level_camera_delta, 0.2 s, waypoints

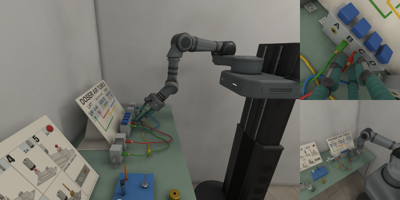R -77 423 796, -68 74 -3, -74 -68 3, 26. Base. Camera 477, 0 34 94, 100 -1 0

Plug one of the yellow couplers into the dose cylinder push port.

R505485501500507500502 B500500500
